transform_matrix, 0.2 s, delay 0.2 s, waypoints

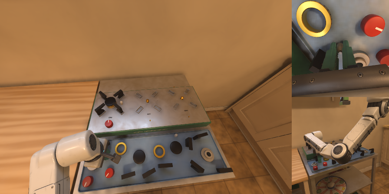R 530 400 801, 0 1 -100, -100 -9 0, 15. Base. Head 10 54. Camera 514 208 1327, 58 10 -81, 17 -98 0
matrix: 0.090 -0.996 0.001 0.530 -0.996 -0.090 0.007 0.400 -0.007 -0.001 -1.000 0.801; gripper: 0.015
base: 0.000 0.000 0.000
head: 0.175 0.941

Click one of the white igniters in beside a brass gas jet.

matrix: 0.090 -0.996 0.002 0.530 -0.996 -0.090 0.007 0.400 -0.007 -0.002 -1.000 0.816; gripper: 0.000
